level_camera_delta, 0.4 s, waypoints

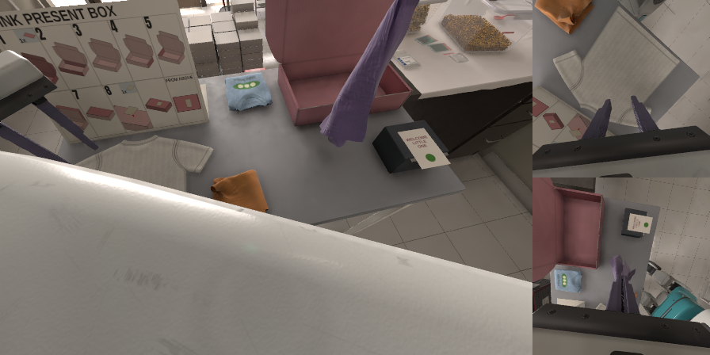R 189 93 318, 0 100 -1, 21 -1 -98, 2. L -388 322 228, 0 100 -1, -52 -1 -85, 46. Base. Head 15 62. Camera 1264, 0 88 47, 100 0 0

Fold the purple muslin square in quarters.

R500500500500500500498 L500500500 B500500500
